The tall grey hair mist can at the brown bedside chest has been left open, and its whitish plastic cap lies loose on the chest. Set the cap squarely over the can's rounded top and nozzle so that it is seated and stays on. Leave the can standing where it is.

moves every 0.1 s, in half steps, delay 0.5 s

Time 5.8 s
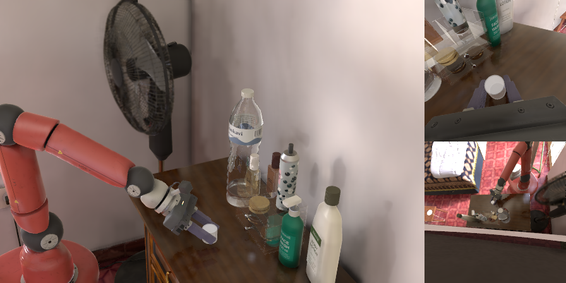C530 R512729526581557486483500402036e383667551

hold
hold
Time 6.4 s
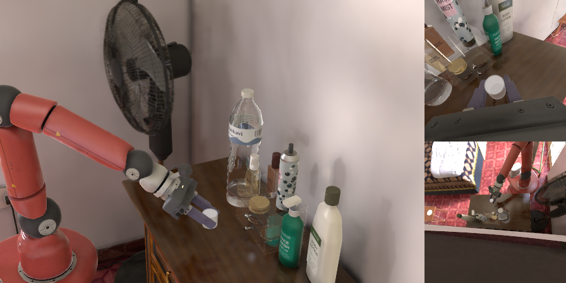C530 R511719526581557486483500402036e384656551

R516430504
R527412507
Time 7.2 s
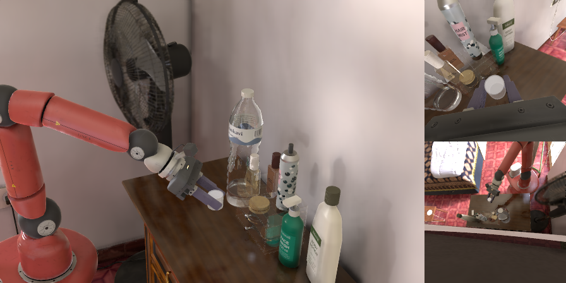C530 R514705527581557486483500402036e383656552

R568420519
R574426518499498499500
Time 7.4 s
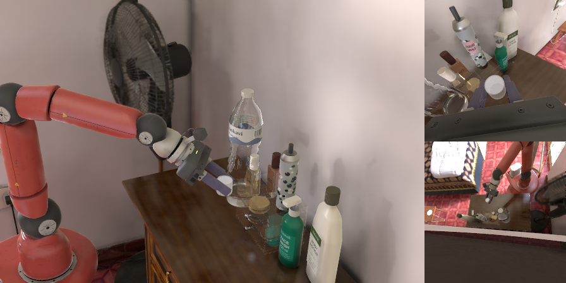C530 R521693529581557486483500401036e387656554

R581440520
R584452520
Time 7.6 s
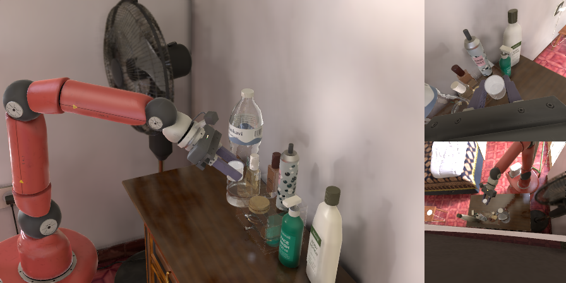C530 R527684530581557487483500401036e394655558

R568470516
R547482509
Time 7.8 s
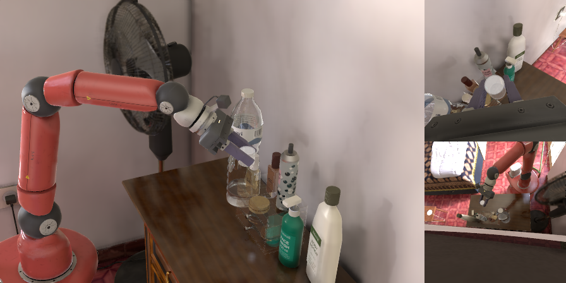C530 R534675532581558487483500401036e403656565

R521490504
R506494500
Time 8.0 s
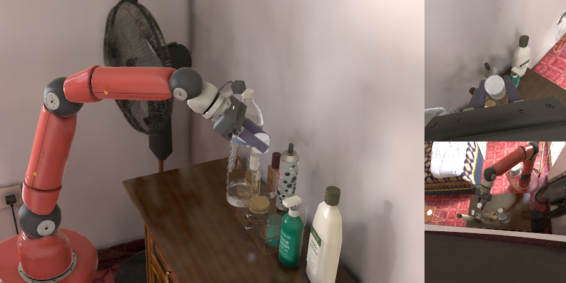C530 R542667535581558487484500401036e414659571

hold
hold
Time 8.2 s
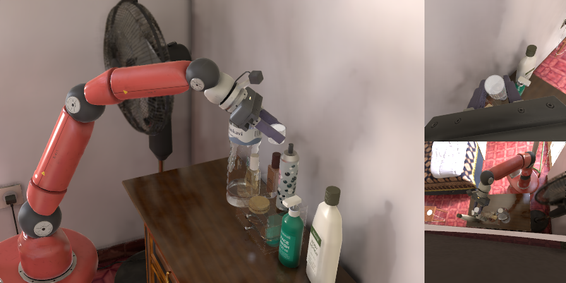C530 R551664537580558487485499401036e427663573

hold
hold
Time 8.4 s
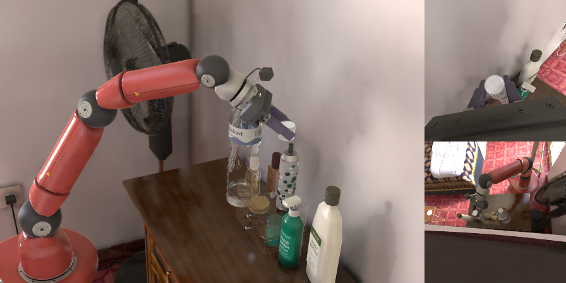C530 R556662538581558487484500401036e434667572

R496498499
R494496497
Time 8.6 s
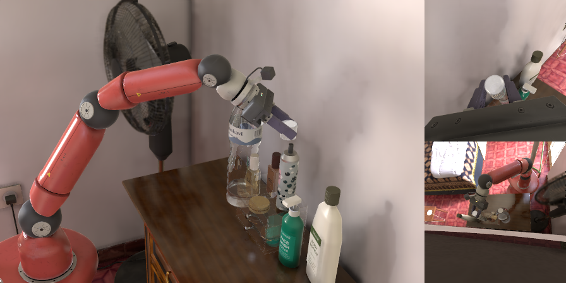C530 R556662538581557487484500401036e435668572

R494496497
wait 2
R504504493
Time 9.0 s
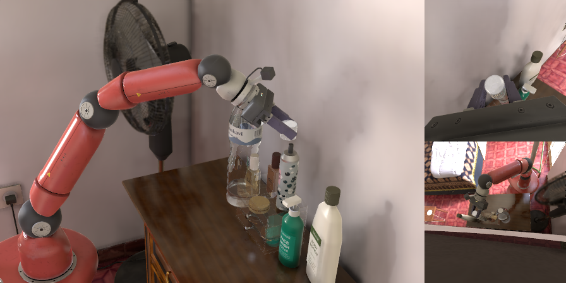C530 R556662538581557487484500401036e435668572

R511510486500500500490
R511520486500500500490
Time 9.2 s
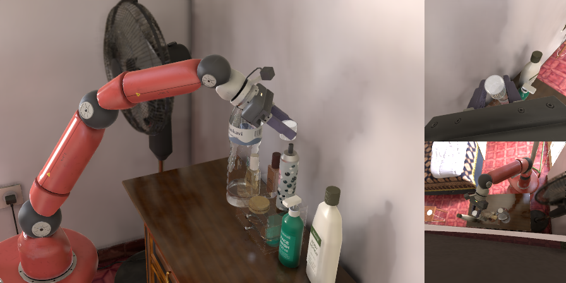C530 R556662538581557487484500401036e435667572

R504524493500498500490
R500524497
R499522499
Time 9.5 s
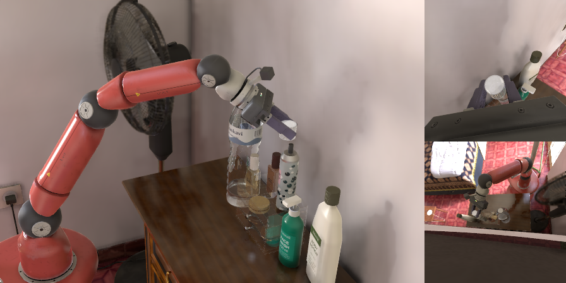C530 R556662538581557487484500401036e435667572

R497514500
hold
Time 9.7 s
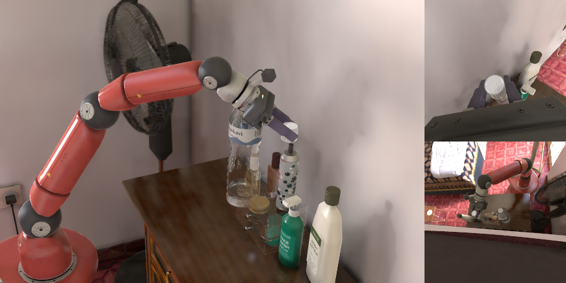C530 R557663536581557487484500401036e436668571

hold
hold
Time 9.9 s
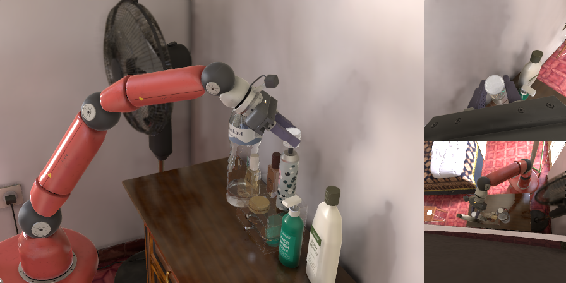C530 R558666535581557487485500401036e436668571

R500504500
R500510500
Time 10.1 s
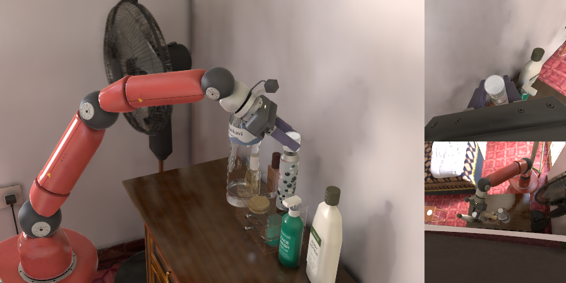C530 R558669535581557488485500401036e435668572

R501516501501500501500
R501518501501500504500
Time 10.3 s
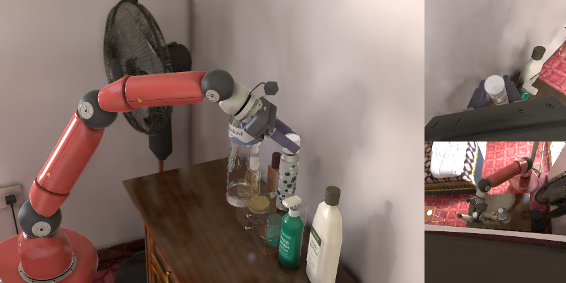C530 R558670535581557488485500401036e435667572

R503526500502500507500
R507534501
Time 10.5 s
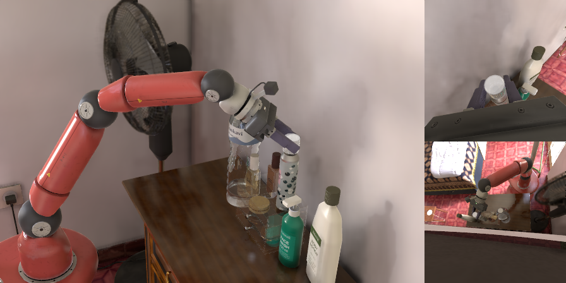C530 R558670535581557488485500401037e435667572

R508540500502500510500
R510544501
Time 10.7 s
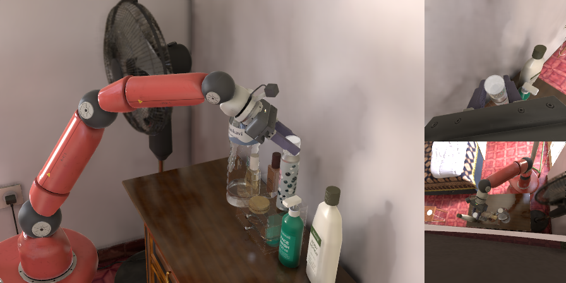C530 R559671535581557488485500401037e435667572

hold
hold
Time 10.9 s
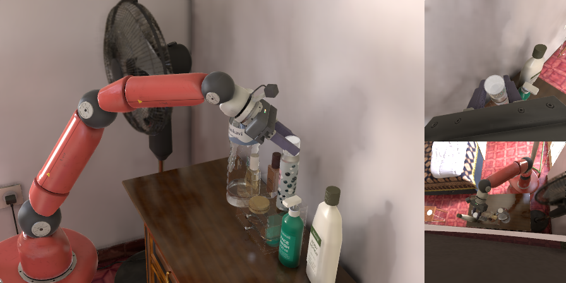C530 R558671536581558488485500401037e435667572

hold
R507530501502500507500
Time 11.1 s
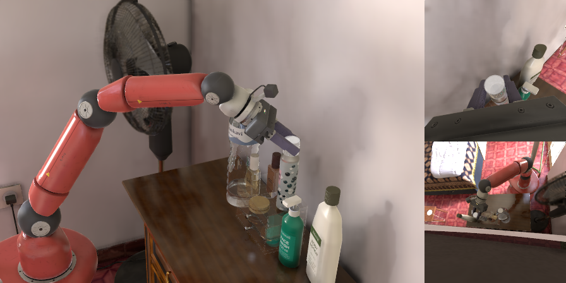C530 R558671536581557488485500401037e435667572

R503516500500500503500
R501506499
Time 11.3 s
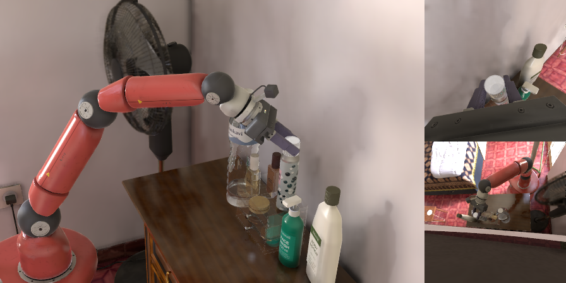C530 R558672536581558488485500401037e435668572

R499498499500500500500
R499494499
R497490500
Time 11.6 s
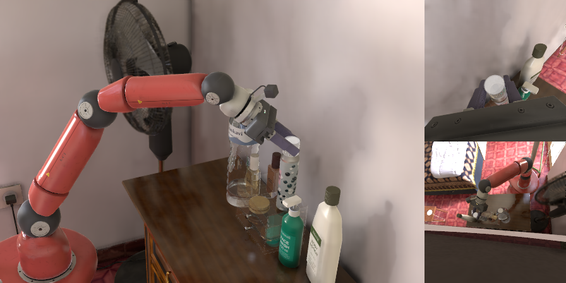C530 R558672536581558488485500401037e435668572

R497490500
hold
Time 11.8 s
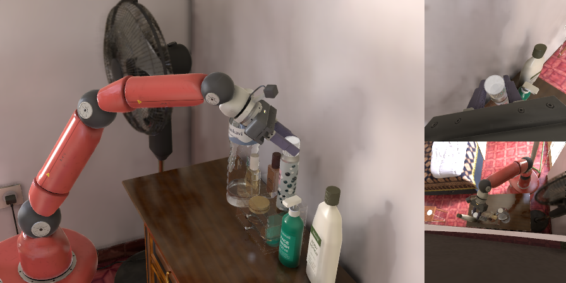C530 R558672536581557488485500401037e435667572

hold
hold
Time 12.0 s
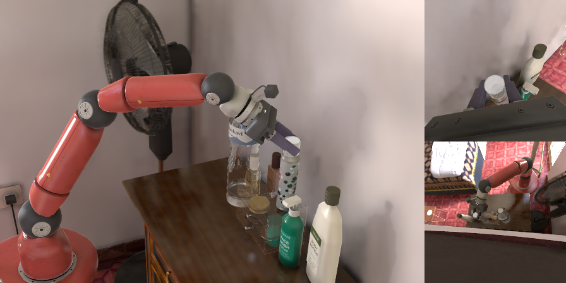C530 R558671535581557488485500401037e434667572

R497500500
R497504500500500500538
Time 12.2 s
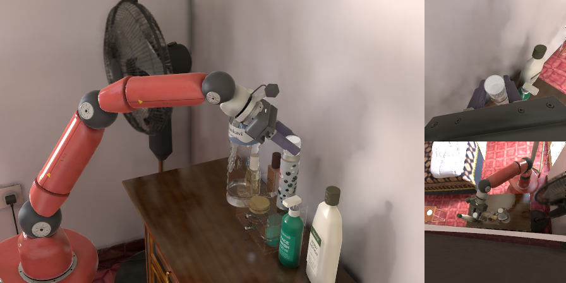C530 R559671535581558488485500401037e435667572

R497504500
hold
hold
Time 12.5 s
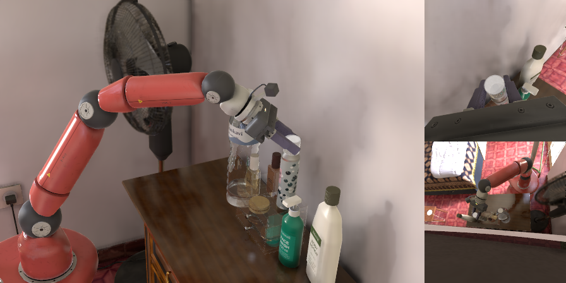C530 R558671535581558488485500401037e435667572

hold
hold
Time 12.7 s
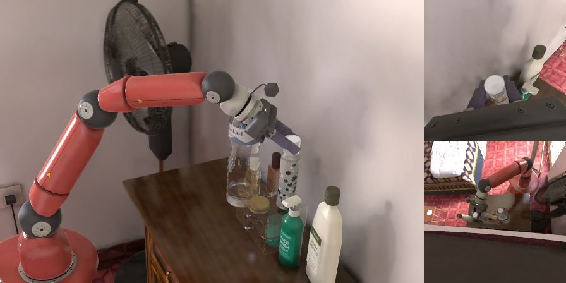C530 R558671535581558488485500401037e435667572

R494498500
R483492500
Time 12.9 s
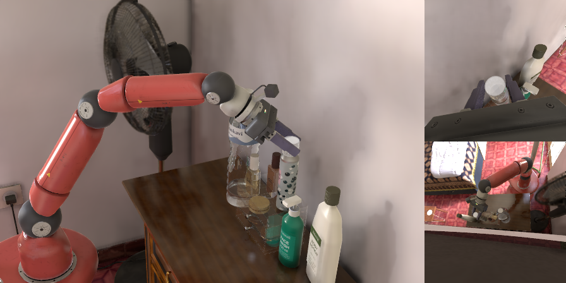C530 R558671536581558488485500401051e434667572

R469484503
R448474508
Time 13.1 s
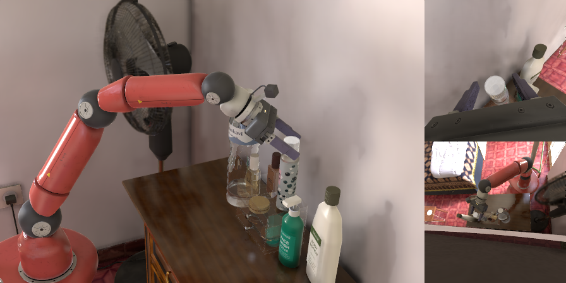C530 R558671536581558488485500401075e434667572

R431468511
R424464513
